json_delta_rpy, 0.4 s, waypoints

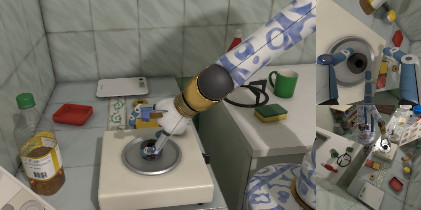R 384 324 116, 58 33 -74, 75 -57 34, 79, tips 0 -48 147, 41 24 146, -41 24 146. Camera -135 630 552, 72 -48 -50, -56 -83 -1

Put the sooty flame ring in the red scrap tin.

{"arm": {"position": {"x": -1.2, "y": -0.2, "z": -16.4}, "rotation": {"roll": 0.1, "pitch": 0.0, "yaw": 0.0}, "grip": 0.39, "thumb": {"thumb_x": 0.0, "thumb_y": 13.5, "thumb_z": 0.0}, "index": {"index_x": -10.9, "index_y": -6.5, "index_z": 0.0}, "middle": {"middle_x": 11.2, "middle_y": -6.5, "middle_z": 0.0}}}
